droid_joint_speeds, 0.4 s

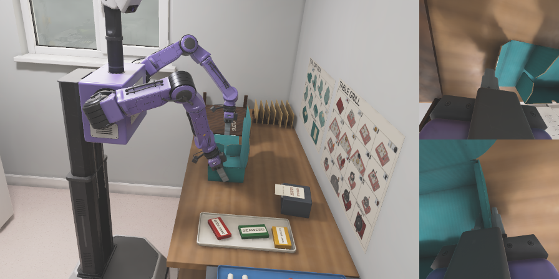R joints 114 -9 32 97 -99 -42 128, 520 -12 23, 50 -1 -87, 3 -100 3, 14. L joints 128 33 4 90 -10 -47 9, 515 362 70, 0 -16 -99, 4 -99 16, 0. Torso joints 792. Base. Camera 497 -1323 835, -4 90 -43, 100 7 6

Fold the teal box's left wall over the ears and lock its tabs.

[0.00, 0.01, 0.00, 0.01, -0.01, 0.00, 0.01, 0.94, -0.31, 0.02, 0.01, -0.20, -0.07, 0.17, -0.14, 1.00, 0.001, 0.000, 0.000, -0.002]
